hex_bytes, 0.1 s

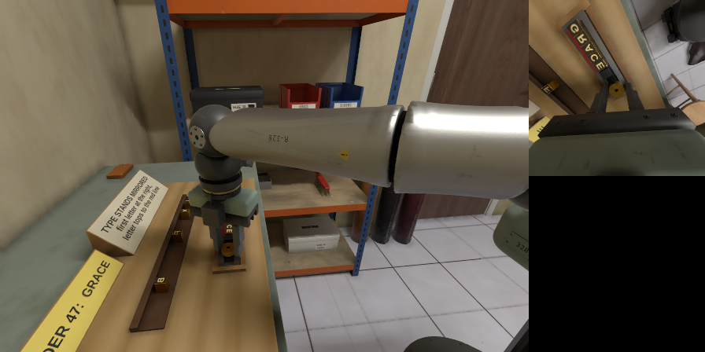R -74 321 350, 0 100 0, 94 0 -34, 32. Camera 376, -1 44 90, 100 2 0

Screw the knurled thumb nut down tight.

8008027E07FC7FE52AB50
